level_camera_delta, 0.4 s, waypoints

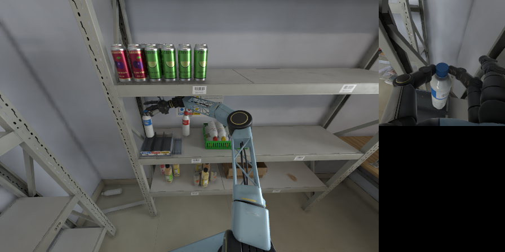R -317 451 847, -95 28 -15, -16 0 99, 22, tips 0 -23 175, 30 94 177, 0 22 177, -30 94 177. Base. Head -15 34. Camera 1652, 0 56 83, 100 0 0

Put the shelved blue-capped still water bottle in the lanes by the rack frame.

R500533502500500500485t500528487i500500500m500456476r500500500 B500500500
